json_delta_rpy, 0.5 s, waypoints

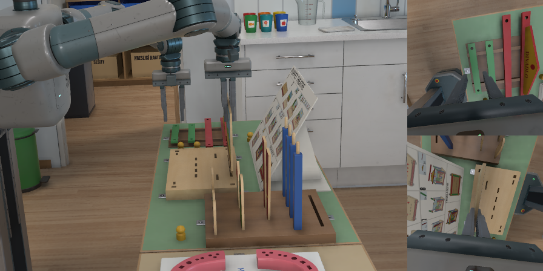R 582 44 157, 0 0 -100, -100 0 0, 6. L 408 412 54, 0 0 -100, 100 0 0, 46. Base. Camera 501 -1658 660, 0 95 -31, 100 -2 -4

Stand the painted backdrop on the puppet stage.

{"right": {"position": {"x": -0.3, "y": 1.1, "z": -21.0}, "rotation": {"roll": 0.1, "pitch": -0.1, "yaw": 0.0}, "grip": 0.00}, "left": {"position": {"x": 0.1, "y": 0.0, "z": -0.1}}, "base": {"forward": -0.1, "left": -0.1, "turn_left": 0.0}}
